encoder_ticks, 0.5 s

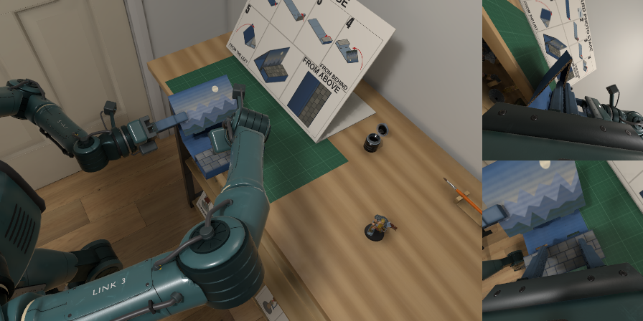R joints 105 18 -117 79 -52 41 -34, 550 29 44, 13 54 -83, 98 -22 1, 60. L joints 33 41 -68 130 -41 -75 -43, 480 125 73, 100 -4 0, -2 -54 84, 2. Torso joints 261. Base. Camera 257 -481 764, 32 50 -80, 85 -53 1
3244,2249,713,2945,1458,2517,1663,60,2420,2517,1277,3532,1580,1200,1555,2,261,0,0,2048

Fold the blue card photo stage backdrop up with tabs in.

3240,2246,709,2942,1455,2518,1660,60,2517,2434,1145,3473,1566,1112,1168,0,260,0,0,2048
